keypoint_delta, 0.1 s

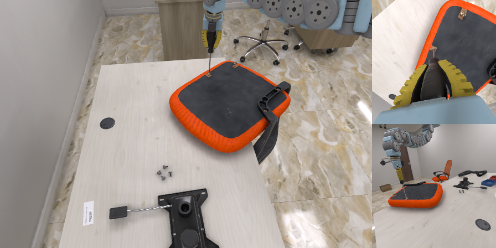R 106 605 946, 0 100 0, 99 0 -16, 17. Base. Camera 854, -1 78 63, 100 2 0

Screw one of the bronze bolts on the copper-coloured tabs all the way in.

R500500500512499497486499501 B500500500
